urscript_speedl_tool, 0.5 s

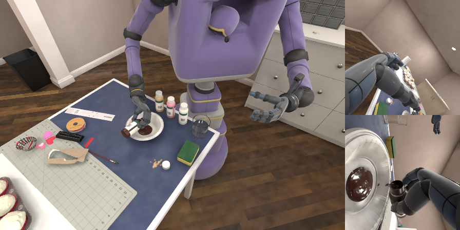R -145 602 517, -34 60 -72, 77 -26 -59, 34, tips 17 8 106, 26 57 107, 7 57 107. L 262 385 416, -98 -4 20, 20 0 98, 83, tips 17 11 104, 26 -92 107, 7 -92 107. Camera 689, 1 72 69, 100 -1 0

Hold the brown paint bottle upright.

speedl(in_tool([0.000, 0.000, 0.000, 0.00, 0.00, 0.00]), a=5) # right
rq_move(196) # right
set_thumb([0.000, 0.000, 0.000]) # right
set_index([0.000, 0.000, 0.000]) # right
set_middle([0.000, 0.000, 0.000]) # right
speedl(in_tool([0.000, 0.000, 0.000, 0.00, 0.00, 0.00]), a=5) # left
rq_move(0) # left
set_thumb([0.000, 0.000, 0.000]) # left
set_index([0.000, 0.000, 0.000]) # left
set_middle([0.000, 0.000, 0.000]) # left
